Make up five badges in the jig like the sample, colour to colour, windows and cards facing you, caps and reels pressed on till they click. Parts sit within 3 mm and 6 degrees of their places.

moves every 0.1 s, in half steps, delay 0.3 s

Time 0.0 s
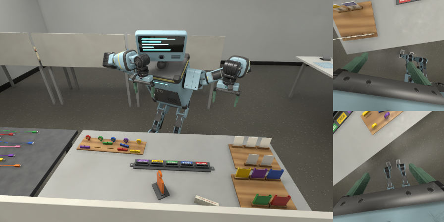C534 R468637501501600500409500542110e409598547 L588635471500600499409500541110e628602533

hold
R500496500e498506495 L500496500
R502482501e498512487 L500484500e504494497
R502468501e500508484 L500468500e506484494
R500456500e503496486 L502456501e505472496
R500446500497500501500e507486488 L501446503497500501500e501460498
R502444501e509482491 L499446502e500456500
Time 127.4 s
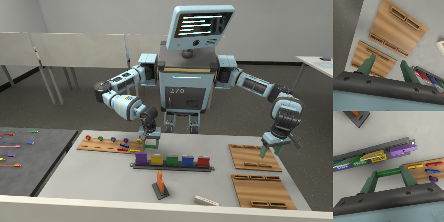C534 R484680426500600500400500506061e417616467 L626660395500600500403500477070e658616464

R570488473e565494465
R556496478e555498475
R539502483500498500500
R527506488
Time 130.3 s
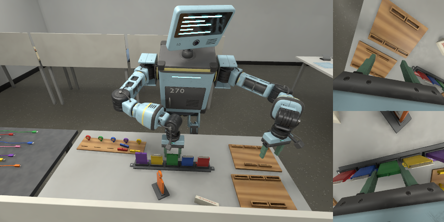C534 R511684414500600499400500506061e445619452 L626660395500600500403500477070e658616464

hold
hold
R500496500
R500478500
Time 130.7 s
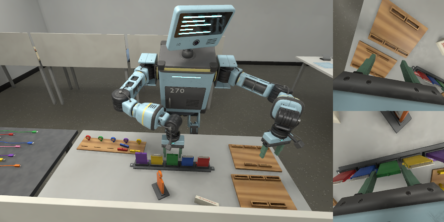C534 R511684414500600499400500506070e445619452 L626659395500600500403500477070e658616464

R497458501
R487450507500502500500e483468502
R472456514500504500500
R443478528500506500500
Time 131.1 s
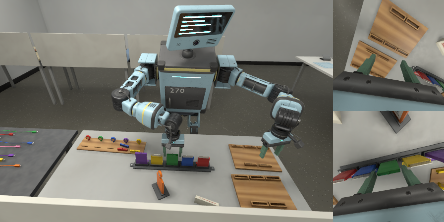C534 R511681414500600499400500506070e445618452 L626660395500600500403500477070e658616464

R417502543502510501500
R402518549503512499500
R401526550501512498500e410506560
R404528550500512500500e414504564
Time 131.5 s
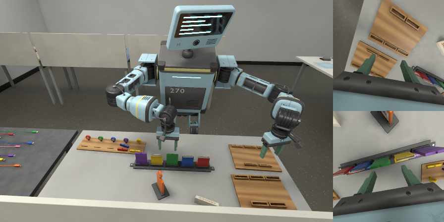C534 R502674419500600498400500509070e437613454 L626660395500600500403500477070e658616464

R405526548502512501500e423504569
R404528550502512501500e425506577
R402528549500514500500e428504584
R403532551503514499500e436504586
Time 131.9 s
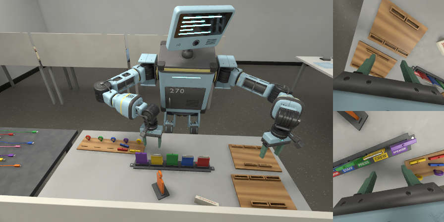C534 R481679430500600499402500518070e418615467 L626660395500600500403500477070e658616464

R405526548502512501500
R409524544500512500500
R417526543500510500500
R426524539502508501500
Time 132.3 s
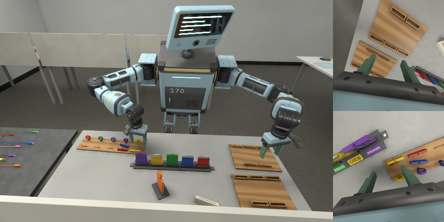C534 R460685441500600500404500528070e402616485 L626659395500600500403500477070e658616464

R437524531502508501500
R454524520500506500500
R472522514500504500500
R486516508
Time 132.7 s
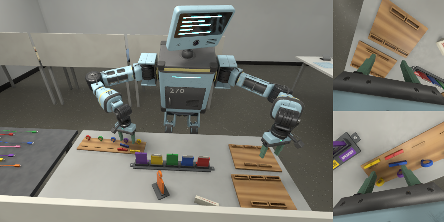C534 R443691450500600500406500535070e394615503 L626659395500600500403500477070e658616464

R495512502
R498506499
hold
hold
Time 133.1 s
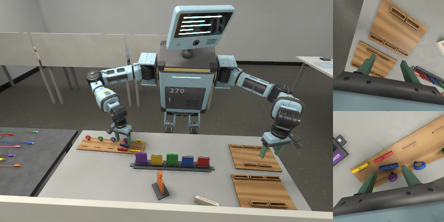C534 R437695453500600500407500537070e392616509 L626660395500600500403500477070e658616464

R501510498
R500522496
R499532497
R500534500
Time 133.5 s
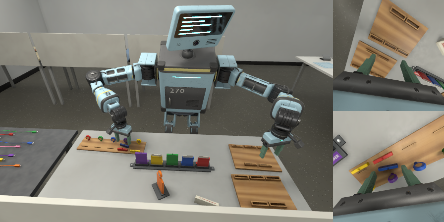C534 R437695453500600500407500537070e392616509 L626660395500600500403500477070e658616464

R500526500
R500516500
hold
R500502500
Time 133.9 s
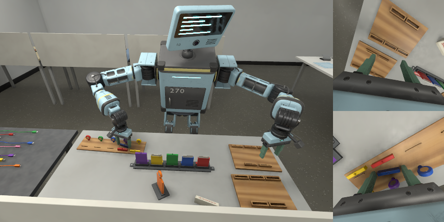C534 R437702452500600500407500537070e392618507 L626660395500600500403500477070e658616464

hold
hold
R500500500500500500482
hold
hold
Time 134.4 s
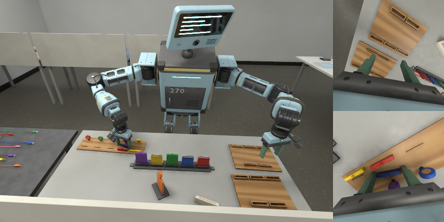C534 R437703452500600500407500537070e393619507 L626660395500600500403500477070e658616464

hold
R500496500
R503480499
R512462495
